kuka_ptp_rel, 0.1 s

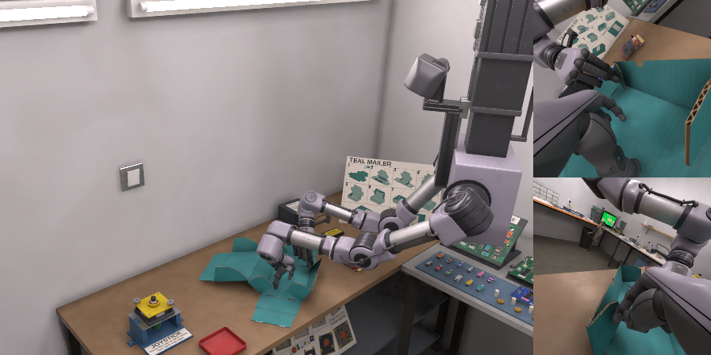R joints 30 -6 75 49 -106 -68, 509 -62 47, -20 25 -95, 3 97 25, 0, tips 10 53 120, 20 36 119, 5 45 63, -12 43 57, -28 39 52. L joints 45 -14 47 29 -91 -101, 592 29 18, 13 -6 -99, 32 95 -1, 42, tips 16 -8 124, 24 -85 125, 5 -44 69, -11 -41 61, -27 -38 56. Torso joints 539. Base. Camera 226 1564 1119, 25 -88 -40, -96 -28 2

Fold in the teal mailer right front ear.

R: PTP_REL {A1 -0.04, A2 0.02, A3 0.05, A4 0.01, A5 -0.02, A6 0.01}
R: SET_thumb({thumb_x -0.1, thumb_y 2.9, thumb_z -1.4})
R: SET_index({index_x 0.0, index_y -2.3, index_z -0.9})
L: PTP_REL {A1 -0.04, A2 -0.02, A3 0.06, A4 -0.01, A5 -0.01, A6 0.02}
L: GRIP(26.9)
L: SET_thumb({thumb_x 0.0, thumb_y -2.2, thumb_z 0.0})
L: SET_index({index_x 0.0, index_y 2.8, index_z -0.1})
L: SET_middle({middle_x 0.0, middle_y 0.2, middle_z -2.1})
L: SET_ring({ring_x 0.1, ring_y -1.3, ring_z -3.1})
L: SET_little({little_x 0.3, little_y -1.1, little_z -2.4})
